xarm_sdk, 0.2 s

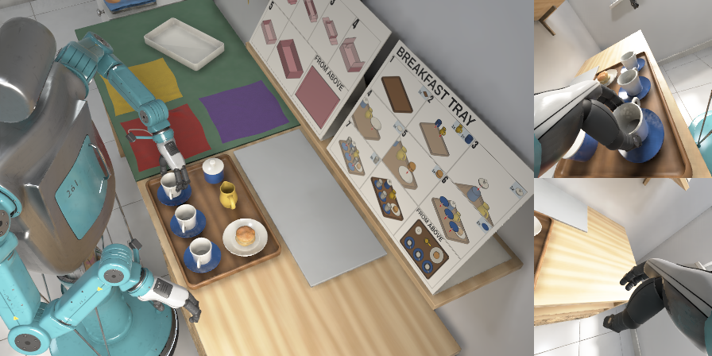R 415 -219 173, 0 0 -100, 100 -6 0, 66, tips 15 6 124, 22 87 126, 4 87 126. L 253 238 67, -8 -19 -98, -84 54 -4, 50, tips 16 -10 125, 21 -77 125, 4 -75 125. Base. Camera 746 -767 1392, -12 62 -77, 98 18 -1
right.set_servo_cartesian([415.3, -218.7, 173.5, 180.0, 0.1, 86.8])
right.set_gripper_position(583)
right.move_thumb(14.8, 6.4, 124.3)
right.move_index(21.6, 87.4, 125.5)
right.move_middle(3.9, 87.1, 125.6)
left.set_servo_cartesian([253.5, 237.7, 66.6, -177.7, -11.9, -123.1])
left.set_gripper_position(446)
left.move_thumb(15.6, -10.5, 124.5)
left.move_index(21.4, -76.8, 125.3)
left.move_middle(4.3, -74.9, 125.3)
base.move(0.0, 0.0, 0.0)

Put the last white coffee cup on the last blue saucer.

right.set_gripper_position(587)
right.move_thumb(14.7, 6.5, 124.4)
right.move_index(21.5, 87.6, 125.5)
right.move_middle(3.9, 87.3, 125.6)
left.set_servo_cartesian([255.3, 237.0, 64.3, -177.7, -12.0, -123.0])
left.set_gripper_position(313)
left.move_thumb(17.1, -29.5, 122.5)
left.move_index(20.7, -67.2, 123.9)
left.move_middle(4.0, -68.2, 124.1)
base.move(0.0, 0.1, 0.0)
